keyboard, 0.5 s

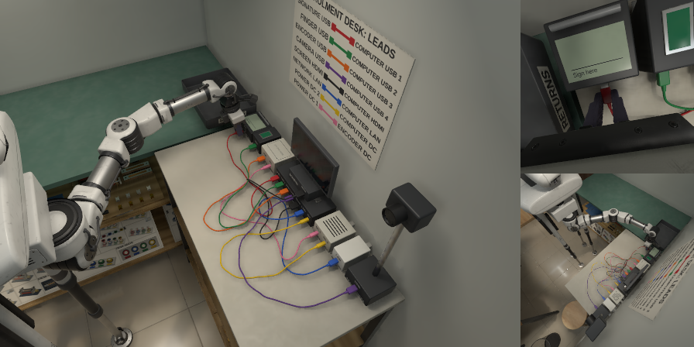R -77 943 1043, 16 98 8, 44 0 -90, 16. Base. Camera 976, 0 75 66, 100 -1 0

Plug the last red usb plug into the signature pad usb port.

> d12 w6 x16
